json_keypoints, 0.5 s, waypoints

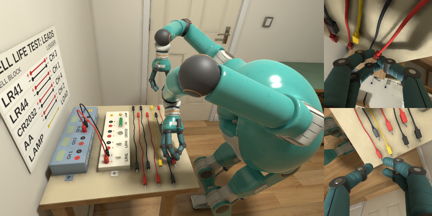R 399 -228 121, 0 12 -99, 90 -43 -5, 17, tips 0 -18 145, 12 17 147, -12 16 146. L 394 131 30, 2 74 -67, -91 -27 -32, 0, tips 0 6 143, 12 -13 147, -12 4 143. Base. Camera 553 550 526, -18 -82 -55, -98 16 8
{"right": {"points": [399.6, -242.1, 240.0, 382.3, -219.9, 121.8, 416.0, -235.8, 119.8], "thumb": [0.0, -17.9, 145.4], "index": [11.5, 16.7, 146.7], "middle": [-11.5, 16.3, 146.2]}, "left": {"points": [391.3, 42.0, 110.7, 384.4, 128.0, 26.7, 402.6, 133.4, 33.1], "thumb": [0.0, 6.1, 142.8], "index": [11.5, -13.1, 147.0], "middle": [-11.5, 3.8, 143.2]}, "base": [0.0, 0.0, 0.000]}

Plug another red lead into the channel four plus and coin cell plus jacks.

{"right": {"points": [395.2, -178.3, 209.9, 379.1, -207.8, 93.2, 413.1, -222.4, 98.2], "thumb": [0.0, -18.0, 145.4], "index": [11.5, 16.6, 146.8], "middle": [-11.5, 16.0, 146.1]}, "left": {"points": [390.1, 70.7, 160.3, 384.4, 116.8, 49.2, 401.8, 126.0, 54.0], "thumb": [0.0, -3.7, 138.9], "index": [11.5, 0.8, 142.0], "middle": [-11.5, 8.2, 141.2]}, "base": [-0.1, -0.1, 0.000]}
